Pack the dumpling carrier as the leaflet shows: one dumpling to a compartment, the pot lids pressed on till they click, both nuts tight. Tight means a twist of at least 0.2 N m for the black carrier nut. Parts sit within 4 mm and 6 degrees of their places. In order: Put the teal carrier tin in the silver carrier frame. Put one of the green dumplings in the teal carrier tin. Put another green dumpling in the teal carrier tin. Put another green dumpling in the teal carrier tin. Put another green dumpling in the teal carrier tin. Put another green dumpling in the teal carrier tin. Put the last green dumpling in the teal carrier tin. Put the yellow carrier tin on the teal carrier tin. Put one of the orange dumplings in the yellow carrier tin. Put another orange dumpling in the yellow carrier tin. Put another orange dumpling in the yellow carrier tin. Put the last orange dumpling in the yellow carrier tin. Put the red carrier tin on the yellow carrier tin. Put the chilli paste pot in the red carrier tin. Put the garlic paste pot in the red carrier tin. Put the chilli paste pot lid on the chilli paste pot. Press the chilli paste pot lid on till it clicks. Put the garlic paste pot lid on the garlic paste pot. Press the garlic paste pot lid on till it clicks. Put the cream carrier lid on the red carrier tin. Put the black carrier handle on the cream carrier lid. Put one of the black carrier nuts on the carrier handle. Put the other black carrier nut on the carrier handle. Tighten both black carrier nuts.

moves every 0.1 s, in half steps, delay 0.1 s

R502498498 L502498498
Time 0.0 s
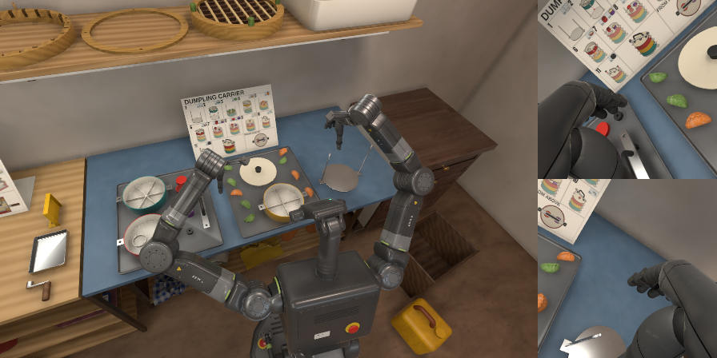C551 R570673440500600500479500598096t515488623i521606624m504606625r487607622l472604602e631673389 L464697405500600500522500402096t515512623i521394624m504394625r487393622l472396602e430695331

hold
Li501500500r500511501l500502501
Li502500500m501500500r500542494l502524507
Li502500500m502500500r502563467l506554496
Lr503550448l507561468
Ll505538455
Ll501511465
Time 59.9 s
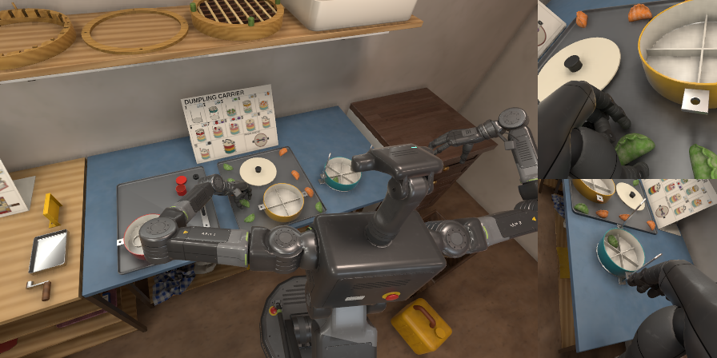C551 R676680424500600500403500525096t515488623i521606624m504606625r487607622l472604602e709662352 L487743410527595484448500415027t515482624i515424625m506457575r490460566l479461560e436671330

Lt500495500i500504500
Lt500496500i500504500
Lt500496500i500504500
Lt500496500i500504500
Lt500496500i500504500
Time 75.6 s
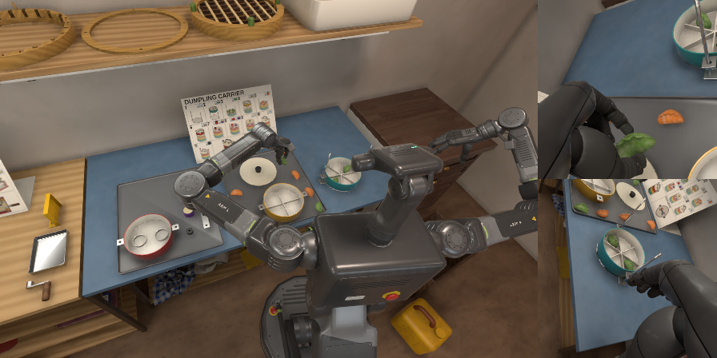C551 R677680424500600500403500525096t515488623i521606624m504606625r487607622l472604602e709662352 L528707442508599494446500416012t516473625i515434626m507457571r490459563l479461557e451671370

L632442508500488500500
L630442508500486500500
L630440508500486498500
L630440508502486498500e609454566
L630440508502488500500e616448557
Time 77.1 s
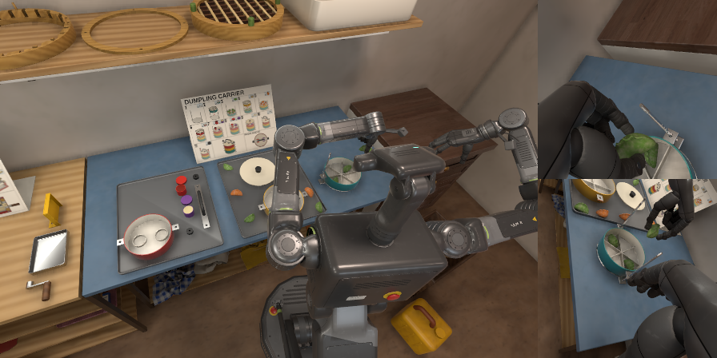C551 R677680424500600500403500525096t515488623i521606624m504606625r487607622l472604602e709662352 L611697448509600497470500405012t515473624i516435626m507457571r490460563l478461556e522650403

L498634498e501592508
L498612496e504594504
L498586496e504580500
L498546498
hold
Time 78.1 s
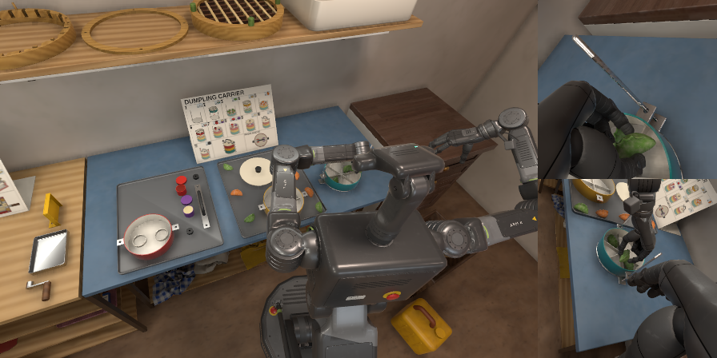C551 R677680424500600500403500525096t515488623i521606624m504606625r487607622l472604602e709662352 L611726448510599497470500405012t516472624i516435626m507457571r490460563l478461556e521673405

L496496498
hold
hold
hold
L498518498500512500500
L500538498500522500500
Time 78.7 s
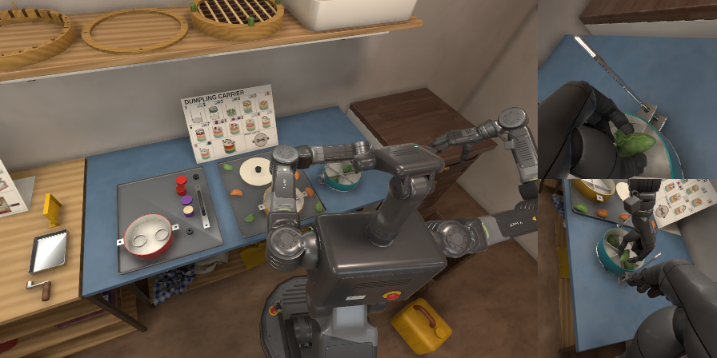C551 R677680424500600500403500525096t515488623i521606624m504606625r487607622l472604602e709662352 L611726449510599497470500405012t516472625i516435626m507457571r490460563l478461556e521673405

L498554500500522500500t499497499i500504499e496546496
L500552500500514498500e499554492
L498546498500508498500e501548492
L498532498
L498516498
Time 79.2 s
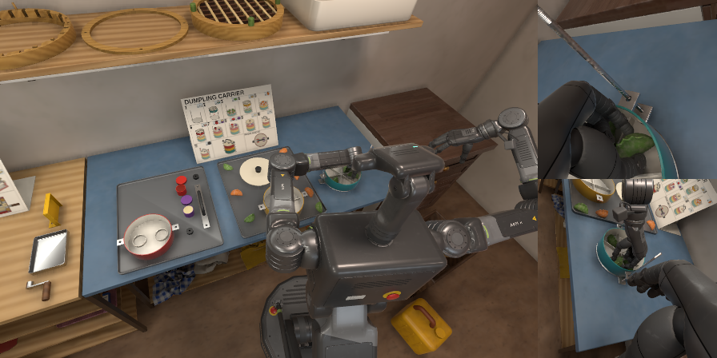C551 R677680424500600500403500525096t515488623i521606624m504606625r487607622l472604602e709662352 L611738449510599495457500409012t516472625i515435625m507457571r490460563l478461556e520683404

hold
hold
hold
Lt500498500i500502500
Lt500499500i500501500
Lt500501500i500499500
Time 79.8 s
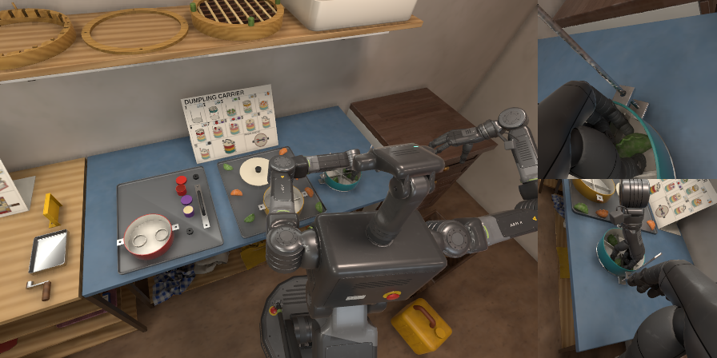C551 R677680424500600500403500525096t515488623i521606624m504606625r487607622l472604602e709662352 L611740449510599495457500410012t515473625i515435626m507457571r490460563l478461556e520685404

Lt500502500i500498500
hold
hold
Lt500502500
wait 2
Lt500502500
Li500499499
Lt500503500
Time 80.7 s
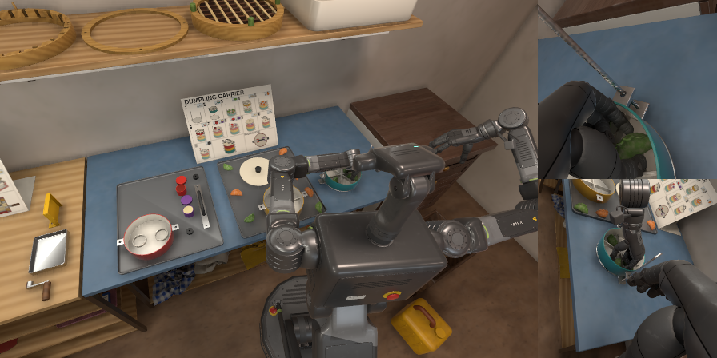C551 R677680424500600500403500525096t515488623i521606624m504606625r487607622l472604602e709662352 L611740449510599495457500410014t516474624i515433626m507457571r490460563l478461556e520685404

hold
Li500498500
L498492498t500499500i500499500m499500503r500500503l501500503
L496474498t500498500i500500501m499500502r500500502l501500502
L498448498i500501500m500499500r500500501l501500500
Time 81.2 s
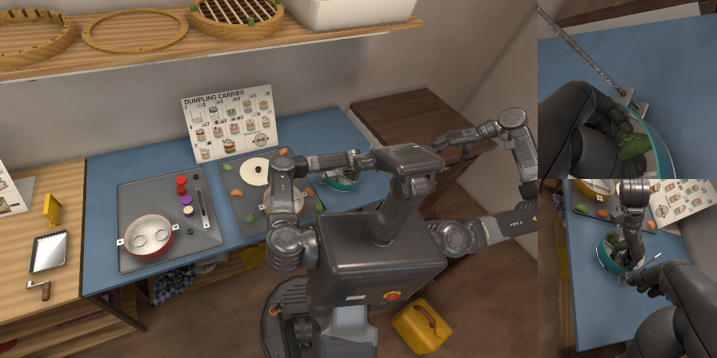C551 R677680424500600500403500525096t515488623i521606624m504606625r487607622l472604602e709662352 L611739449510599495457500410014t516474624i516432625m506457572r490460564l479461558e520685404

L498418498r500500498
L498396498t499502500i499500500m500500502r500500502l500500501
L498370498t499502500m500500502r500500502e503426508
L498354498m500500502e504398504
L496346498m500500501l500500501e508396501
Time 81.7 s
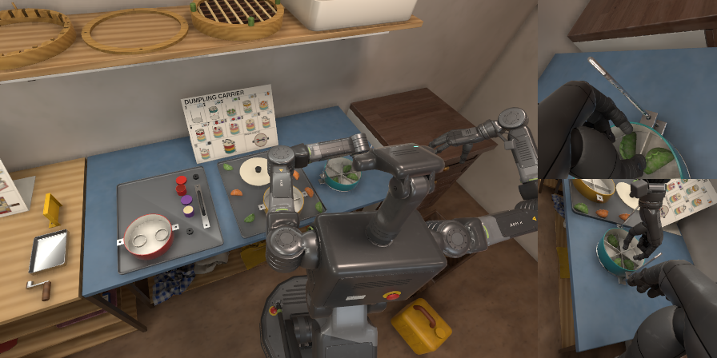C551 R677680424500600500403500525096t515488623i521606624m504606625r487607622l472604602e709662352 L611716449510599496457500410015t515474624i515432625m506456573r490460566l479461559e518674405

L480354499500500502500e498416496
L442382502502500504500
L399418507502502506500
L367466508504502506500
L357502510504502506500e385508482
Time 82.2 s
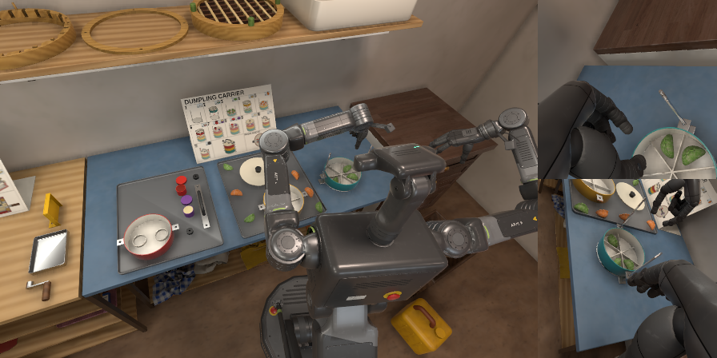C551 R677680424500600500403500525096t515488623i521606624m504606625r487607622l472604602e709662352 L598688450507600497457500410015t515474624i515432625m506457574r490460566l478461560e511656404

L351524509503502508500e382516473
L353526509501502508500e388516466
L355528507503502508500
L355526509503502508500
L351526509503502508500
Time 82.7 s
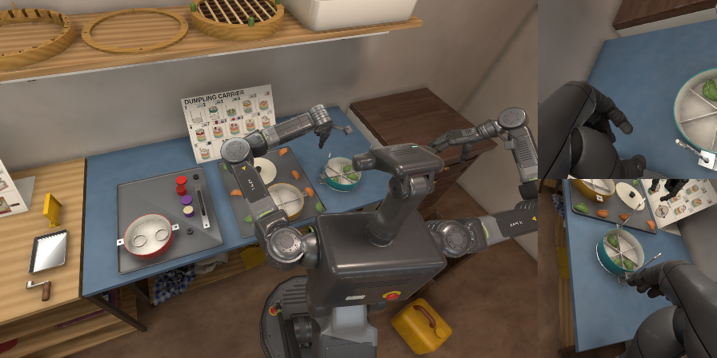C551 R677680424500600500403500525096t515488623i521606624m504606625r487607622l472604602e709662352 L562694452501600500455501411015t515474624i515432625m506457574r490460566l478461560e483660397

L351526509503502508500
L353528507503504508500e416516436
L353526509503502508500
L353526509503502508500
L353528509503502508500
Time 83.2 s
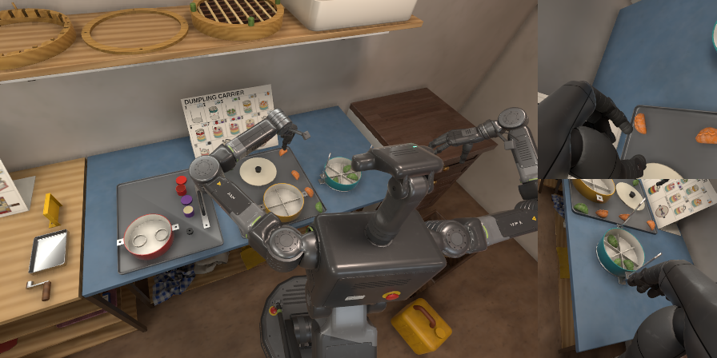C551 R677680424500600500403500525096t515488623i521606624m504606625r487607622l472604602e709662352 L526700455494600503453500411015t515474624i515432625m506457574r490460566l478461560e461665382

L353526509503502508500
L349526509503502508500e453510434
L351526509505502508500e462508443
L353526509505502508500e470510450
L355528509505502508500e477512460
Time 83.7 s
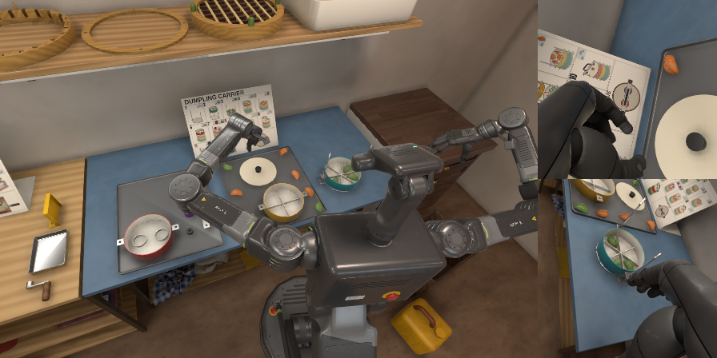C551 R677680424500600500403500525096t515488623i521606624m504606625r487607622l472604602e709662352 L489707457487599507452500412015t515474624i515432625m506457574r490460566l478461560e448669366

L357534510504502506500e482512467
L371552509504502506500e488516475
L395568506504502506500
L438580501
L476568500
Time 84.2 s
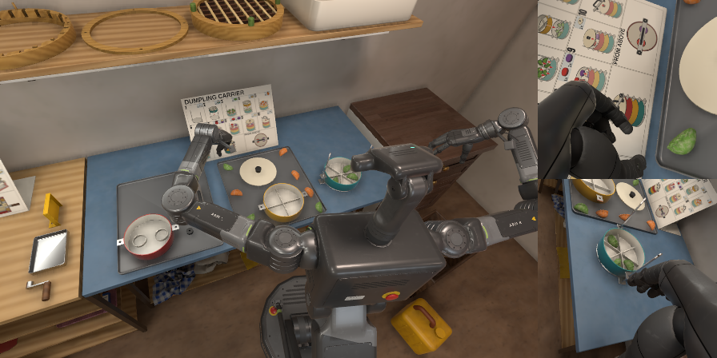C551 R676680424500600500403500525096t515488623i521606624m504606625r487607622l472604602e709662352 L459720460483598510450500413015t515474624i515432625m506457574r490460566l478461560e444673359

L496540498
hold
L500500498
hold
hold
hold
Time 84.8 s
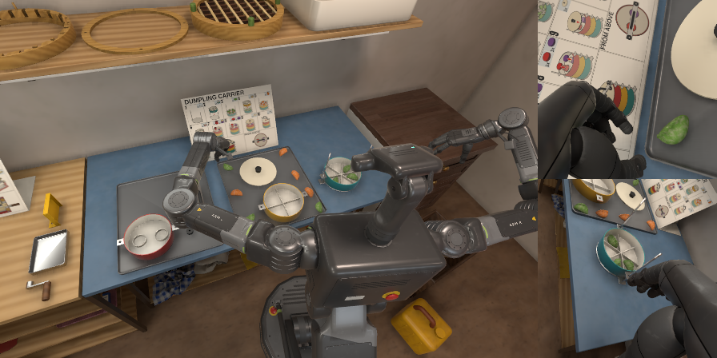C551 R676680424500600500403500525096t515488623i521606624m504606625r487607622l472604602e709662352 L457727460482598510450500413015t515474624i515432625m506457574r490460566l478461560e444676358

L502498500
hold
L502498500
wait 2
L500498498
Lt500502500i500498500
L510514497t500507500i500493500
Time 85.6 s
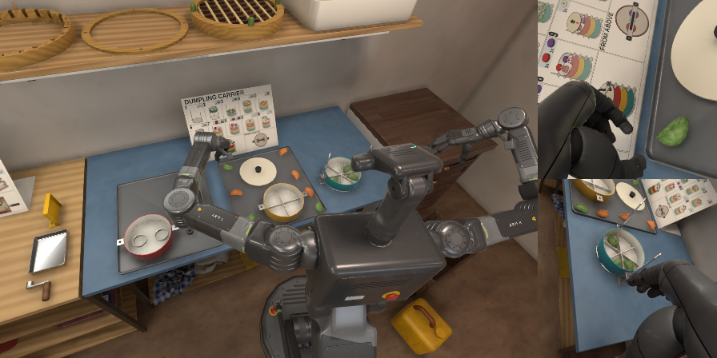C551 R676680424500600500403500525096t515488623i521606624m504606625r487607622l472604602e709662352 L458727460482598510450500413015t515474624i515432625m506457574r490460566l478461560e444676358

L522534496t500508500i500492500
L529554494
L524560496i500498500
L514558497
L506546498
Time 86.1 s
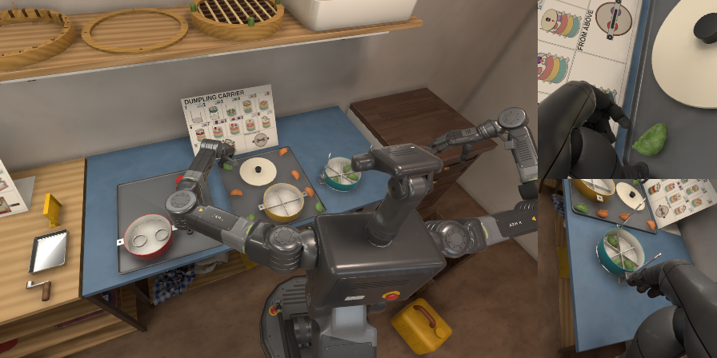C551 R677680424500600500403500525096t515488623i521606624m504606625r487607622l472604602e709662352 L463738459482598510450500413027t515482624i515424625m506457574r490460566l478461560e445679359

L500526498
hold
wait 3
Lt500496500i500504500
Lt500495500i500505500
Lt500495500i500505500
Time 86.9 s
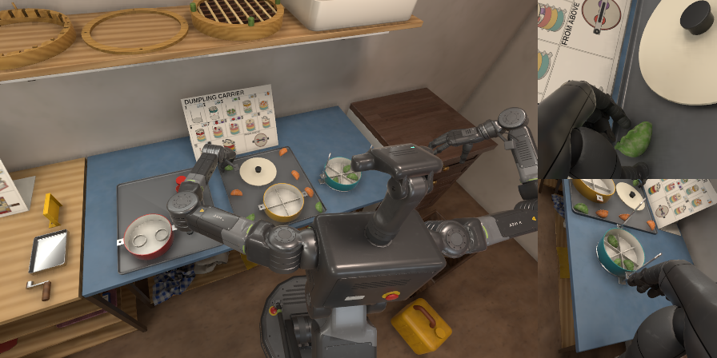C551 R677680424500600500403500525096t515488623i521606624m504606625r487607622l472604602e709662352 L463743459482598510450500413026t515482624i515425625m506457574r490460566l478461560e445682359

Lt500496500i500505500
Lt500497500i500505500
Lt500497500i500505500
Lt500497500i500505500
Lt500497500i500505500
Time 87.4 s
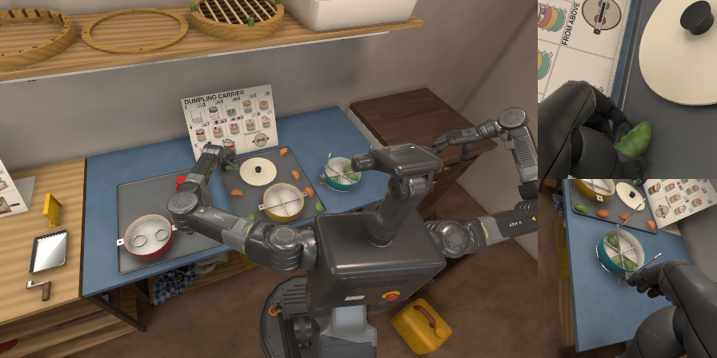C551 R677680424500600500403500525096t515488623i521606624m504606625r487607622l472604602e709662352 L463743459482598510450500413016t515475624i515432626m506457574r490460566l478461560e445682359

Lt500496500i500501500
Lt500498500i500504499m500500499r500500499l501500499
Lm500500498r500500498l501500498
Lt500497499i501506499m500500497
Li501505499r500500498l500500498
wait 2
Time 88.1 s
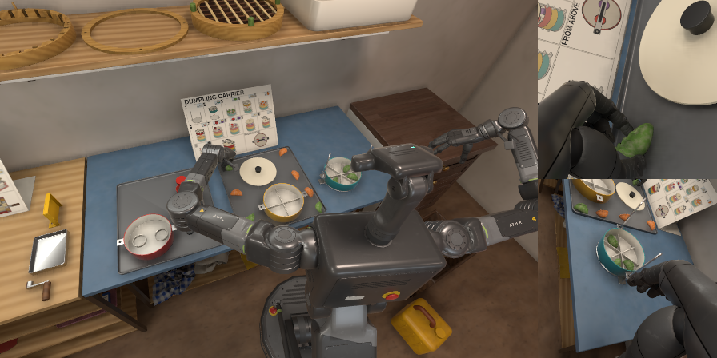C551 R677680424500600500403500525096t515488623i521606624m504606625r487607622l472604602e709662352 L463743459482598510450500413013t515474624i515436626m506456571r490460564l479461557e445682359

L500480500
L504456498
L526428498500498500500e496470502
L556418496500496500500e498464506
L597422495498494502500
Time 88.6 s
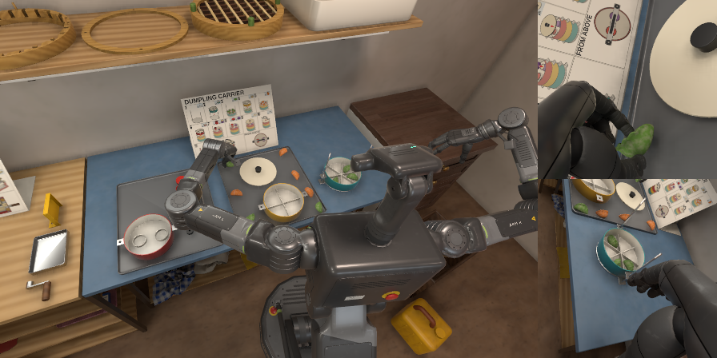C551 R676679424500600500403500525096t515488623i521606624m504606625r487607622l472604602e709662352 L466734459482598510451500413013t515474624i515436625m506456571r490460563l479461557e445679359

L623432493498494502500
L639438494498492502500
L641440492498492500500
L641442492496492500500e543476567
L641440492496492502500
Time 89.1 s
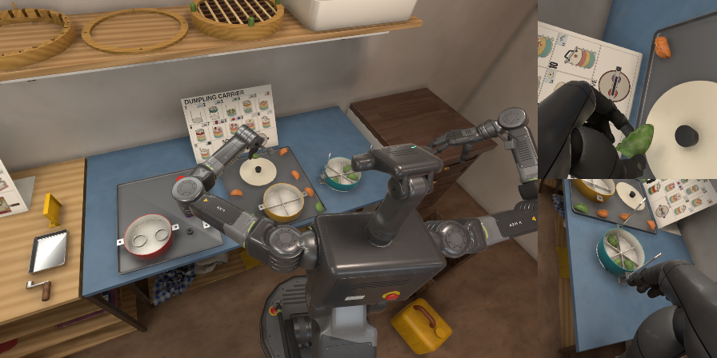C551 R677680424500600500403500525096t515488623i521606624m504606625r487607622l472604602e709662352 L497718457480598507456498410013t515474624i515436625m506457571r490460563l479461557e449674367

L641440492496492502500
L641440492498492500500
L639440492498494500500e583464576
L641440490498494502500e595458575
L639440490496492502500e605454570
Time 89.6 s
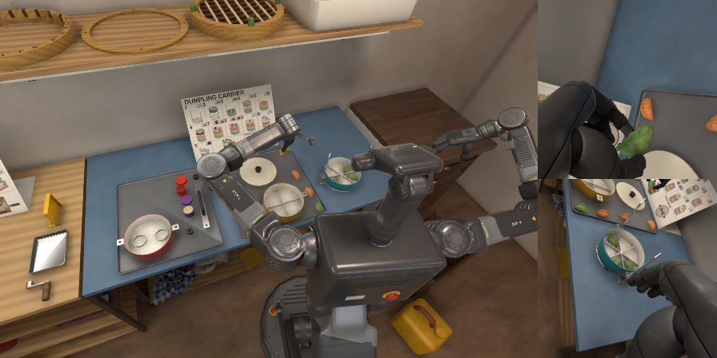C551 R677680424500600500403500525096t515488623i521606624m504606625r487607622l472604602e709662352 L531704456479598504462495408013t515474624i515436625m506457571r490460563l479461557e465667386

L641440490498492500500e618456565
L639440492498492500500e626452555
L639444490498492500500
L637462492498492500500
L635490492498494500500t501496500i500502500m500500499r500499499
